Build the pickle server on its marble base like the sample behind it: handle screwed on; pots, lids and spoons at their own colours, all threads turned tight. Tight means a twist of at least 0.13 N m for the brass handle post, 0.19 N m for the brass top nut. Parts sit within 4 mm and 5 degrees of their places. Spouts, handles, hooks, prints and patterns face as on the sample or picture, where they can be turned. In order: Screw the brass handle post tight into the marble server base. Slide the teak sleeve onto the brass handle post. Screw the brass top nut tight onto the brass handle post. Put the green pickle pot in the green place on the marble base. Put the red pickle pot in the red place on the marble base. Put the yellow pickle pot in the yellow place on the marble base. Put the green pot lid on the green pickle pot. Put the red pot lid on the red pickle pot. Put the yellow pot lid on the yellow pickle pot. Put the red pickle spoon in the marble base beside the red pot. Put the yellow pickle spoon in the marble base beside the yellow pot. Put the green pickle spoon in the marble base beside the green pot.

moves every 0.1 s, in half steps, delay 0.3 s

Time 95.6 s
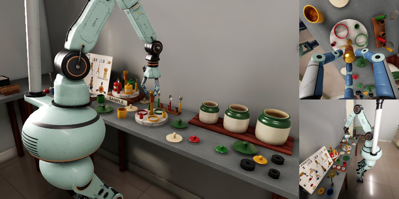C521 R507601537500600500597500524037t500474646i523513646m477513646e460472507

R500500500499382501500
R500500500500384500500
R500500500501382501500
R500500500500382500500
R500500500500380500500
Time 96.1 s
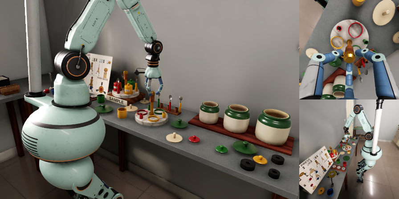C521 R507601537500600500532500595037t500474646i523513646m477513646e461472507

R500500500500382500500
R500500500500382500500
R500500500500382500500
R500500500500384500500
R500500500500390500500
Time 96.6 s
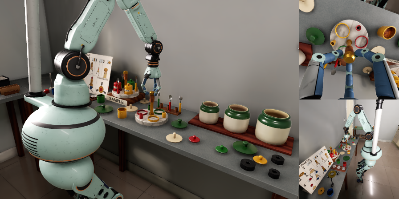C521 R507601537500600500429500571037t500474646i523513646m477513646e461472507

R500500500500432500500
R500500500500478500500
hold
hold
Rt500505500i496498500m504498500
